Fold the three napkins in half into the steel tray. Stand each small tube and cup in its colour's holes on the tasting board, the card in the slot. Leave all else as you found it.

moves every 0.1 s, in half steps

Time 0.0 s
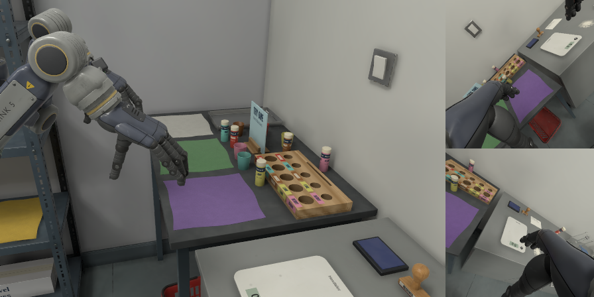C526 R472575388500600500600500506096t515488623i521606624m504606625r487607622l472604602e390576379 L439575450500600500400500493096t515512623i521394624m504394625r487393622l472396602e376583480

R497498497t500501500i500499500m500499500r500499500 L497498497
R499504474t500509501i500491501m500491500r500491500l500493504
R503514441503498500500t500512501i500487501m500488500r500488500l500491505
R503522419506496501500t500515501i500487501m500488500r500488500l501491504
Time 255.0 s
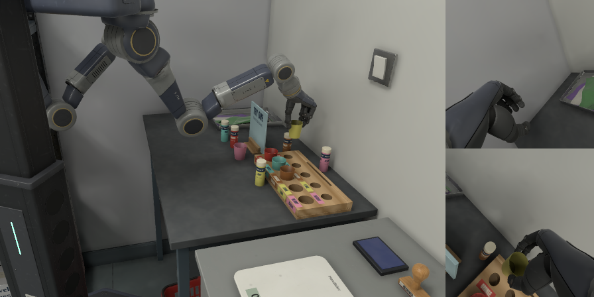C526 R567605524498600505586499552038t515517624i524570625m507571626r490542557l478542552e481590497 L441580594531589534480541411028t515475625i521432626m504432625r488431621l473429609e375597513

R492504414498510502500
R492504416500510500500t500508499i499497500m500495499
R489508421500508500500
R487510427500508500500r500500501
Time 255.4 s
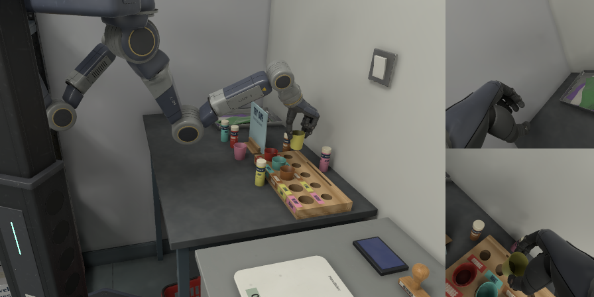C526 R566607507498600505589500546038t515517624i523571626m507571626r490543556l478542552e479594491 L441580594531589534480541411028t515475625i521432626m504432625r488431621l473429609e375597513

R490508429500508500500i500497499
R490508429500508500500
R489510427500508500500
R490510429500508500500
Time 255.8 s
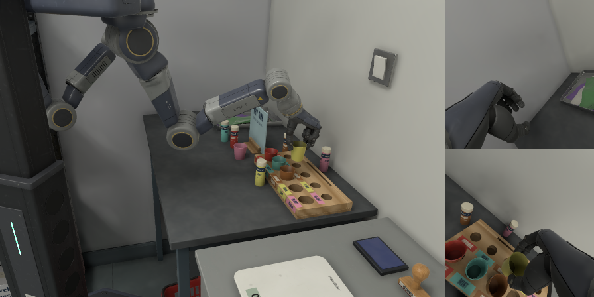C526 R564609491498600505592499540038t515517624i524570625m507571626r490543557l478542552e477596487 L441580594531589534480541411028t515475625i521432626m504432625r488431621l473429609e375597513

R488510429500508500500
R488510431498508500500
R489514445
R490518463
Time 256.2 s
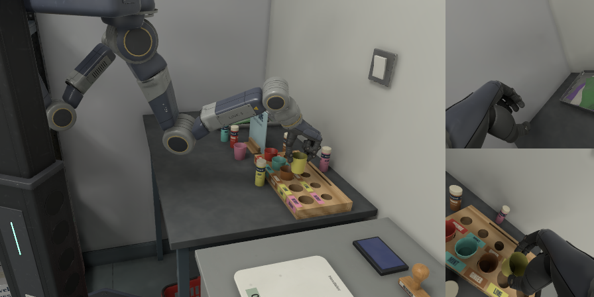C526 R562612478498600505593500536038t515517624i524570625m507571626r490543557l478542552e476598483 L441580594531589534480541411028t515475625i521432626m504432625r488431621l473429609e375597513

R489520471
R491520473
R494530483
R495538495
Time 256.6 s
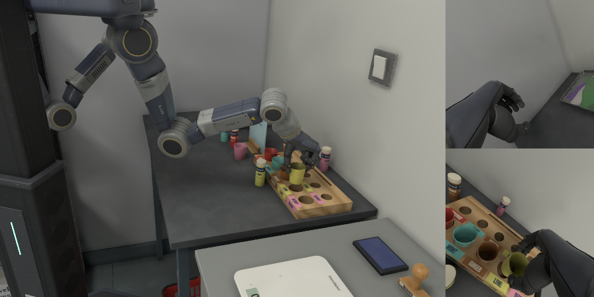C526 R561619474498600504593500536038t515517624i524570625m507571626r490543557l478542552e473599481 L441580594531589534480541411028t515475625i521432626m504432625r488431621l473429609e375597513

R498524498
R498508498
hold
hold
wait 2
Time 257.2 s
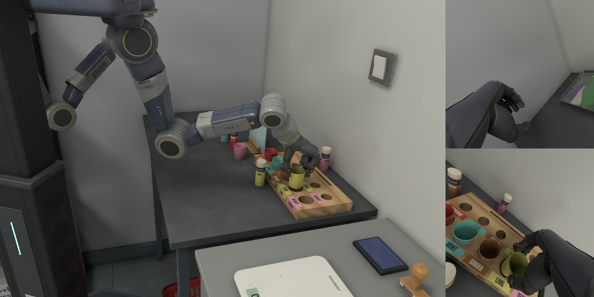C526 R561621474498600504593500536038t515517624i524570625m507571626r490543557l478542552e471600480 L441580594531589534480541411028t515475625i521432626m504432625r488431621l473429609e375597513

R500502500
R502506502
R500510500
R498510498
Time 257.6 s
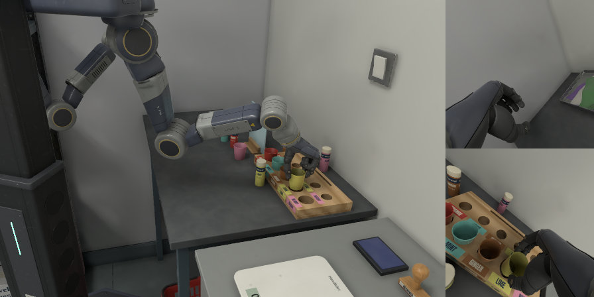C526 R561623474498600504593500536038t515517624i524570625m507571626r490543557l478542552e471600480 L441580594531589534480541411028t515475625i521432626m504432625r488431621l473429609e375597513

R498512498
R498512498
R498510498t501508499l501499501
R498510498
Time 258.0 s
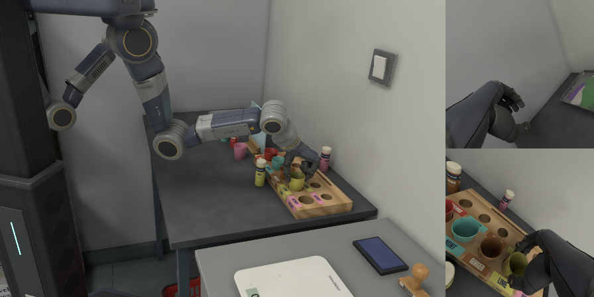C526 R561626474498600504593500536038t515517624i524570625m507571626r490543557l478541552e470601479 L441580594531589534480541411028t515475625i521432626m504432625r488431621l473429609e375597513

R498512498
R498512498
hold
hold
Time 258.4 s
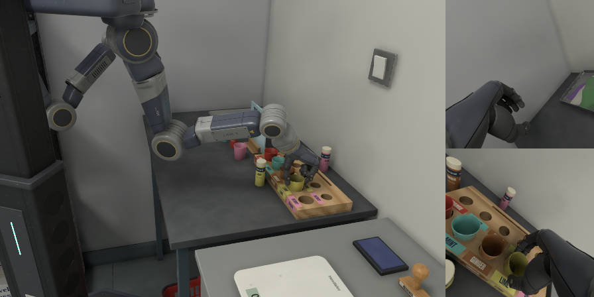C526 R561628474498600504593500536038t515517624i524570625m507571626r490543557l479541552e469601479 L441580594531589534480541411028t515475625i521432626m504432625r488431621l473429609e375597513

hold
Rt500504500i500498500m500497500
Rt499500500i500499500m500499500
Rt500499500i500502500m500502500
Rt500498500i500503500m500503500
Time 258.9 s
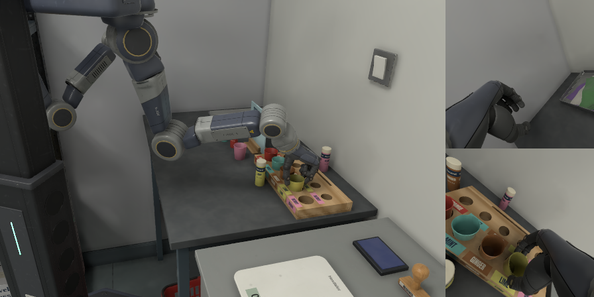C526 R561628474498600504593500536041t515516625i524571625m507572626r490543557l479541552e469601479 L441580594531589534480541411028t515475625i521432626m504432625r488431621l473429609e375597513

Rt500497500i500504500m500504500
Rt500493500i500509500m500510499r500500502l500500502
Ri500511500m500511499r500498504l500499504
Rt500497500r500500504
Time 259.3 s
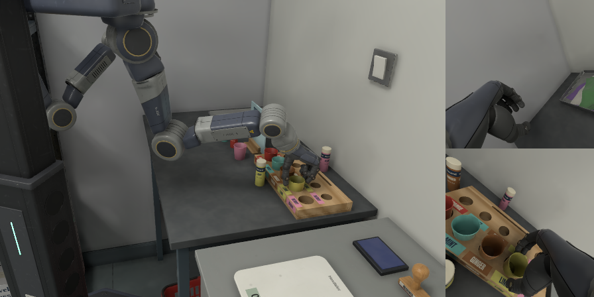C526 R561628474498600504593500536056t515510625i524581626m507582626r490542560l478540554e469601479 L441580594531589534480541411028t515475625i521432626m504432625r488431621l473429609e375597513

Rr500501503l500500503
Rm499500500r500500502l500500502
Rr500500502
Rl500500501
Rr500499501l500500501
Rr500499501
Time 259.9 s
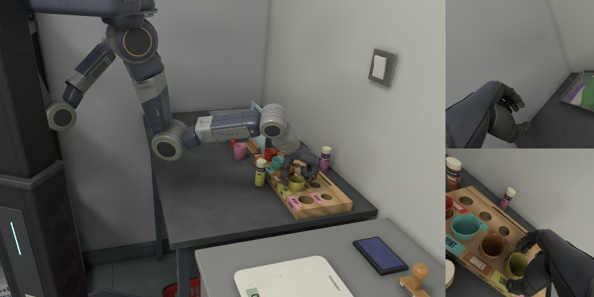C526 R561628474498600504593500536060t515509625i524584625m506584625r490542564l478540558e469601479 L441580594531589534480541411028t515475625i521432626m504432625r488431621l473429609e375597513

R496490498r500499501
R496476498r500499501
R498464500r500499501l501499501
R498462500
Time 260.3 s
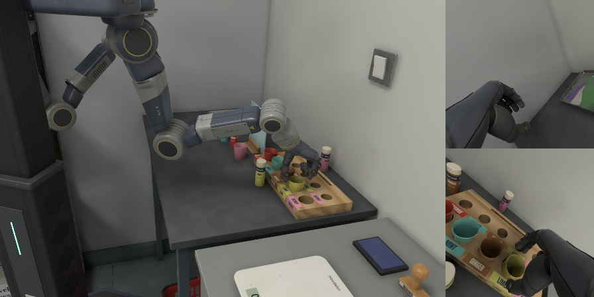C526 R561624474498600504593500536060t515509625i524584625m506584625r490540565l478540559e470600480 L441580594531589534480541411028t515475625i521432626m504432625r488431621l473429609e375597513

R498470498r500500501
hold
R498496498
hold
hold
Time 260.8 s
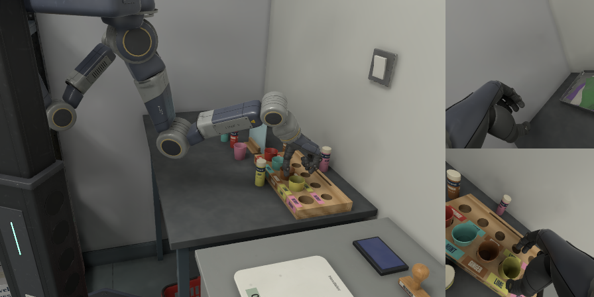C526 R561620474498600504593500536060t515509625i524584625m506584625r490540566l479539560e472600480 L441580594531589534480541411028t515475625i521432626m504432625r488431621l473429609e375597513

R483488524
R467478548
R461474559498498498500
R461474559496498498500
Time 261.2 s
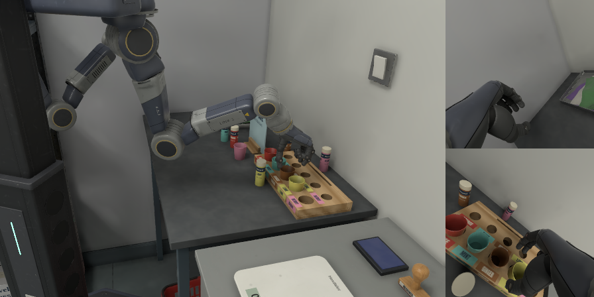C526 R556616483499600504593500537060t515509625i524584625m506584625r490540566l479539560e467601480 L441580594531589534480541411028t515475625i521432626m504432625r488431621l473429609e375597513

R462476557
R462478557498498500500
R457488559498498498500
R453500564498498498500
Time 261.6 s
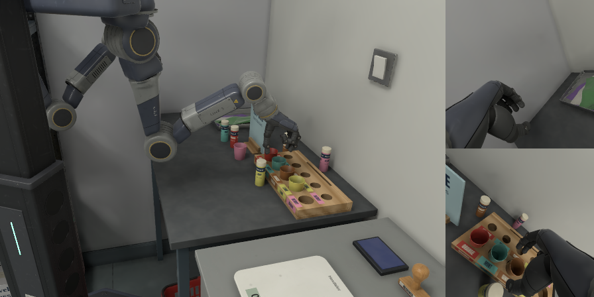C526 R548612496500600501593500538060t515509625i524584625m506584625r490540566l479539560e460603479 L441580594531589534480541411028t515475625i521432626m504432625r488431621l473429609e375597513

R451506564498496498500
R449506564
R449506564498498500500
R451506566496498498500
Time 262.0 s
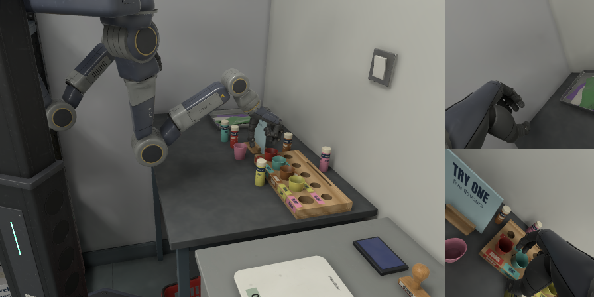C526 R537614510501600499592500539060t515509625i524584625m506584625r490540566l479539560e453604474 L441580594531589534480541411028t515475625i521432626m504432625r488431621l473429609e375597513

R451506566496498498500
R453506564498498498500
R458510557498498500500
R466516550498498500500
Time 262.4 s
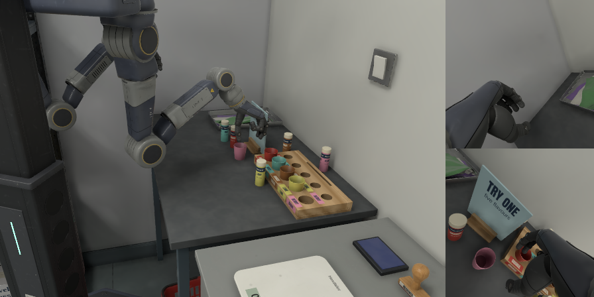C526 R528616524502600496591500541060t515509625i524584625m506584625r490540566l479539560e451604472 L441580594531589534480541411028t515475625i521432626m504432625r488431621l473429609e375597513

R467518546
R469520544498500498500
R479528531
R490534517
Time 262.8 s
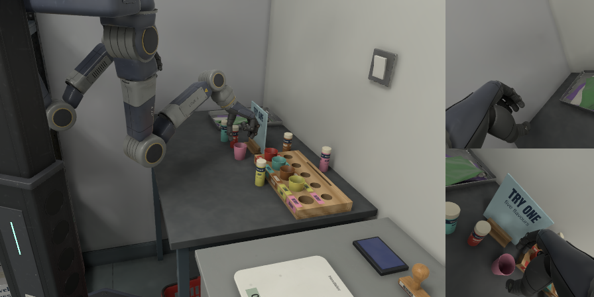C526 R522621534503600495591500541060t515509625i524584625m506584625r490540566l479539560e451604472 L441580594531589534480541411028t515475625i521432626m504432625r488431621l473429609e375597513

R495534507
R498530500
R498528498
R498526498
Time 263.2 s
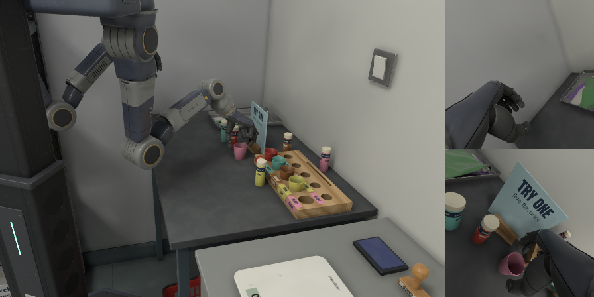C526 R522629534502600495591500541060t515509625i524584625m506584625r490540566l479539560e450605469 L441580594531589534480541411028t515475625i521432626m504432625r488431621l473429609e375597513

R498514498
R498504498
hold
hold
Rt500504500i500496500m500496500
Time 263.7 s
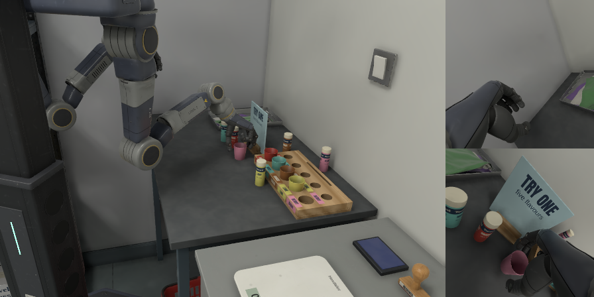C526 R522631535503600495591500541060t515509625i524584625m506584625r490540566l479539560e449605468 L441580594531589534480541411028t515475625i521432626m504432625r488431621l473429609e375597513

Ri500495500m500495500
Rt500504500i500495500m500495500
Rt500504500i500495500m500495500
Rt500504500i500495500m500495500
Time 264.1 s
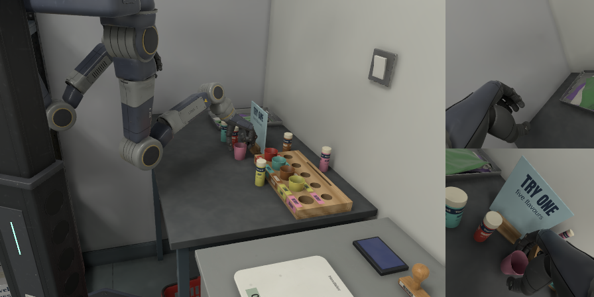C526 R522631535503600495591500541049t515514625i524578625m506578626r490540566l479539560e449605468 L441580594531589534480541411028t515475625i521432626m504432625r488431621l473429609e375597513

Rt500504500i500495500m500495500
Rt500504500i500495500m500495500
Rt500504500i500495500m500495500
Rt500500499i500494500m501494500
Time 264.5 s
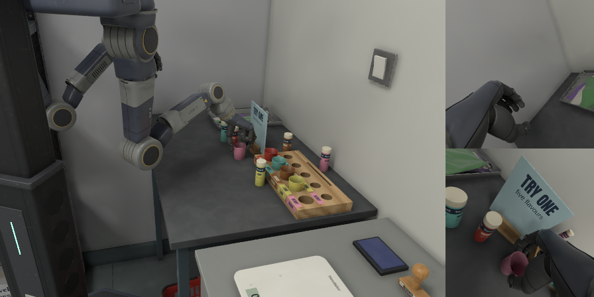C526 R522631535503600495591500541040t515517625i524573626m506572626r490540566l479539560e449605468 L441580594531589534480541411028t515475625i521432626m504432625r488431621l473429609e375597513

Rt500504499i499499499m500499499
Rt501510498i499498499m500498498r500500498l500500498
Rt501513498i499498499m500498498r500500497l501500497
Rt501511499i500496500m500496499r500500497
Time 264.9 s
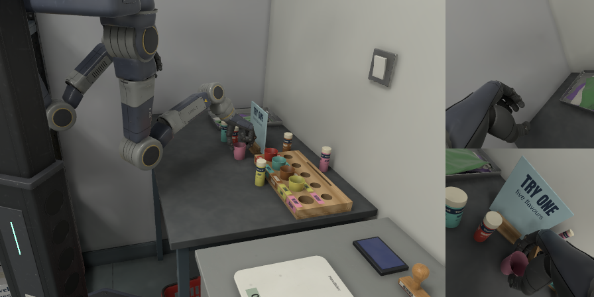C526 R522631535503600495591500541039t515519624i524573625m506572625r490540564l479539558e449605468 L441580594531589534480541411028t515475625i521432626m504432625r488431621l473429609e375597513

Ri500495499m500495499r500500497l501501497
Rt500509499i499494499r500500497
Rr500500497l500500498
Rr500500497l500500498
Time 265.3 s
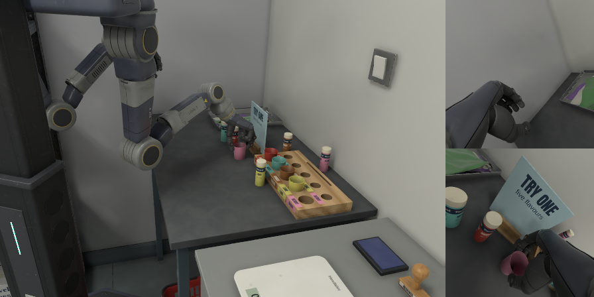C526 R522631535503600495591500541038t515519624i524572625m506572625r490540561l479540555e449605468 L441580594531589534480541411028t515475625i521432626m504432625r488431621l473429609e375597513

R498494498
R498480498r500501497l500501498
R500462498
R503448492
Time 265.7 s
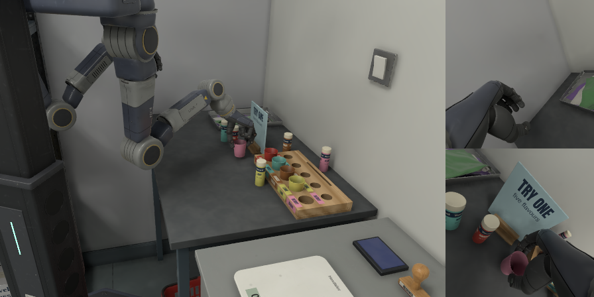C526 R522627534503600495591500541038t515519624i524572625m506572625r491541557l479541552e450605470 L441580594531589534480541411028t515475625i521432626m504432625r488431621l473429609e375597513

R506438483r499501499l500501499
R508436479
R509438475
R519452459i500495499r500501499
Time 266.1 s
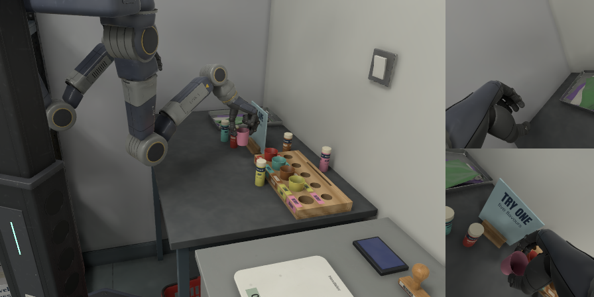C526 R524614530503600495591500541038t515519624i524572625m506572625r490542557l478541551e452604475 L441580594531589534480541411028t515475625i521432626m504432625r488431621l473429609e375597513

R528468446500502500500
R533476440500504500500
R533476438
R533476438500504500500
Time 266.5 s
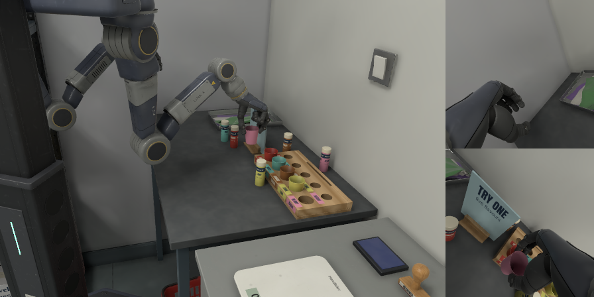C526 R531608518502600495592500539038t515519624i524572625m506572625r490542556l478542551e455604477 L441580594531589534480541411028t515475625i521432626m504432625r488431621l473429609e375597513

R533478436
R538484429500504500500
R545492422500504500500
R547498418500504500500
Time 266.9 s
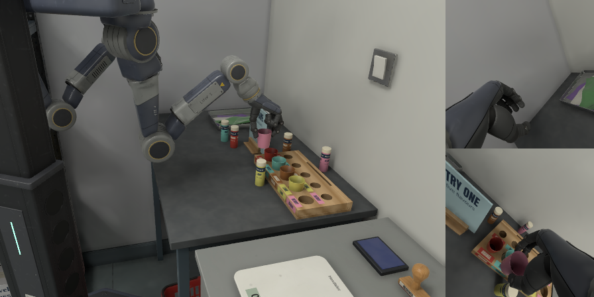C526 R540605503502600495593500537038t515519624i524572625m506572625r490542556l478542551e459603479 L441580594531589534480541411028t515475625i521432626m504432625r488431621l473429609e375597513

R547498418500506498500
R547500418500506498500
R545500420500504500500e541486519
R540504427500504500500
